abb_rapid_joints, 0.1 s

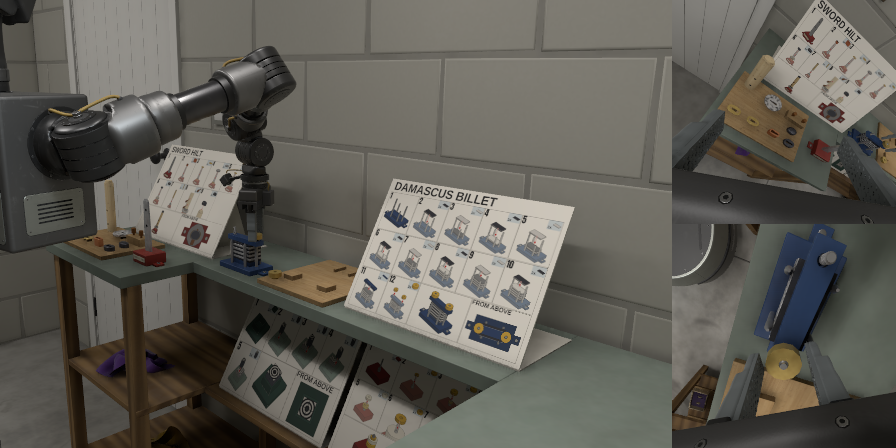R joints 112 19 -127 93 -60 19 -130, 564 -201 917, 0 0 -100, 93 37 -1, 41. L joints 33 147 -40 144 -5 12 -32, 351 427 1175, 73 -23 -64, 2 -93 36, 110. Torso joints 697. Base. Camera -618 -1226 1306, 81 54 -23, 56 -83 1
T_ROB_R: MoveAbsJ [111.6,19.5,-126.8,93.1,-60.0,19.0,-129.6], vmax, fine, tool0;
T_ROB_R: g_MoveTo 41.3;
T_ROB_L: MoveAbsJ [33.4,146.6,-40.2,143.8,-4.9,12.2,-32.1], vmax, fine, tool0;
T_ROB_L: g_MoveTo 110.0;
Set_torso [697.0];
Set_base [0.0,0.0,0.0];

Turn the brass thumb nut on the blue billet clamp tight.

T_ROB_R: MoveAbsJ [111.6,19.5,-126.6,93.1,-60.2,18.9,-128.6], vmax, fine, tool0;
T_ROB_R: g_MoveTo 1.3;
